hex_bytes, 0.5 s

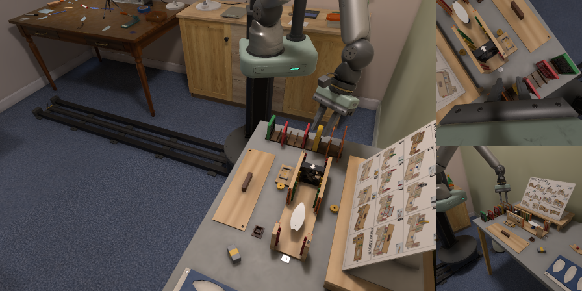R 272 553 647, -32 92 -23, -58 1 82, 29. Base. Camera 671, -4 68 73, 100 6 0

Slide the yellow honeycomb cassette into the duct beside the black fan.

5D797673C9BA82B408BBD800800800
